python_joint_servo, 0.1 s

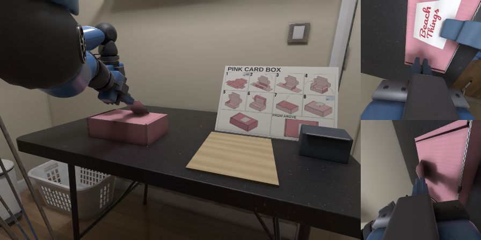R joints -38 -15 107 -43 -50 143, 475 -50 140, 85 1 -53, -53 -1 -85, 0. L joints -24 14 94 -3 -101 -66, 511 36 142, 14 0 -99, -99 -1 -14, 9. Torso joints 717. Base. Camera -117 -476 259, 90 35 -26, 36 -93 1
right.servo_j([-0.670, -0.259, 1.875, -0.744, -0.867, 2.496])
right.gripper.move(0.000)
left.servo_j([-0.423, 0.252, 1.637, -0.059, -1.766, -1.151])
left.gripper.move(0.009)
torso.move(0.717)
base.move(0.000, 0.000, 0.000)

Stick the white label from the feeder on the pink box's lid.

right.servo_j([-0.675, -0.265, 1.850, -0.765, -0.848, 2.529])
left.servo_j([-0.441, 0.300, 1.549, -0.051, -1.751, -1.121])
base.move(0.000, 0.000, 0.001)
